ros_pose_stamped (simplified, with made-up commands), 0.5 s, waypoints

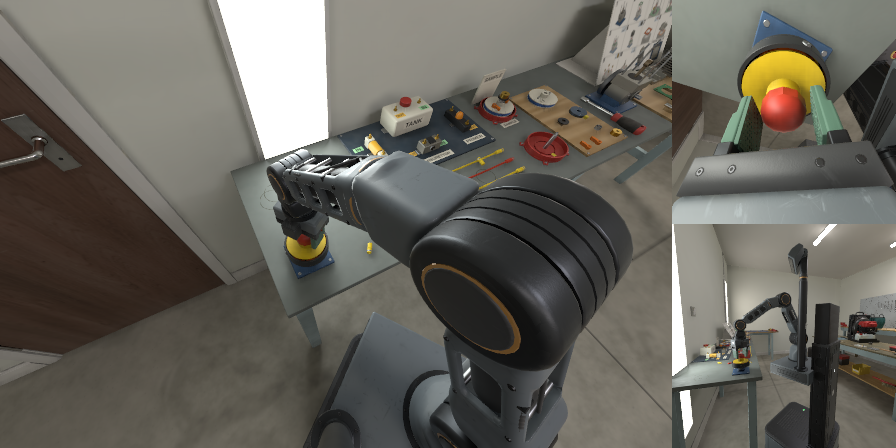R 238 399 105, -1 0 -100, -1 -100 0, 52. Base. Head 27 58. Camera 1 198 631, 47 24 -85, 46 -89 0
pose: {position: {x: 0.2382, y: 0.3989, z: 0.1047}, orientation: {x: -1.000, y: 0.005, z: 0.003, w: 0.002}}
gripper: {position: 0.0522}
base: {forward: 0.0000, left: 0.0000, turn_left: 0.000}
head: {pan: 0.479, tilt: 1.011}

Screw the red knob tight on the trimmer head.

pose: {position: {x: 0.2377, y: 0.3983, z: 0.1043}, orientation: {x: -0.997, y: -0.082, z: 0.002, w: 0.003}}
gripper: {position: 0.0313}
